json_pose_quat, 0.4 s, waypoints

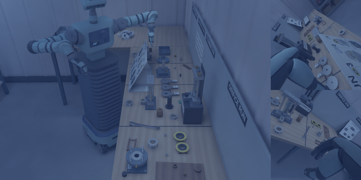R 470 -346 311, 0 0 -100, 94 34 0, 31, tips 13 18 104, 20 61 105, 5 61 106. L 402 286 316, 0 0 -100, -87 49 0, 60, tips 13 10 103, 13 -87 104, 6 -37 62. Base. Camera 1854 -894 1148, -68 47 -56, 59 80 -4
{"right": {"position": [0.470, -0.346, 0.311], "rotation": [0.003, -0.574, -0.819, 0.000], "gripper": 0.031, "thumb": [0.013, 0.018, 0.104], "index": [0.020, 0.061, 0.105], "middle": [0.005, 0.061, 0.106]}, "left": {"position": [0.402, 0.286, 0.316], "rotation": [0.001, 0.505, -0.863, 0.000], "gripper": 0.060, "thumb": [0.013, 0.010, 0.103], "index": [0.013, -0.087, 0.104], "middle": [0.006, -0.037, 0.062]}, "base": [0.000, 0.000, 0.000]}

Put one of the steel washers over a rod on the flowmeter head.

{"right": {"position": [0.470, -0.347, 0.310], "rotation": [0.004, -0.574, -0.819, -0.001], "thumb": [0.012, 0.018, 0.105], "index": [0.020, 0.061, 0.106]}, "left": {"position": [0.402, 0.285, 0.317], "rotation": [0.000, 0.505, -0.863, 0.000], "index": [0.013, -0.089, 0.104]}, "base": [-0.003, 0.035, -0.077]}
